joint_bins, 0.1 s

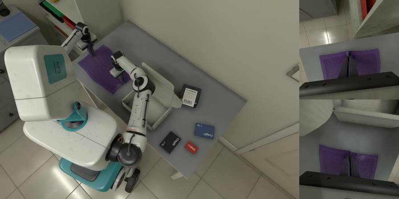R joints 93 -13 -118 53 -69 66 -11, 505 98 817, 2 5 -100, -95 30 -1, 4. L joints 63 32 -43 47 49 -94 76, 601 406 817, 2 5 -100, 95 -30 0, 4. Torso joints 344. Base. Camera -27 -361 1932, 39 18 -90, 43 -90 0

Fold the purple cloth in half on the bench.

135 130 132 132 130 133 129 0 132 129 129 132 128 120 129 0 128 128 128 128
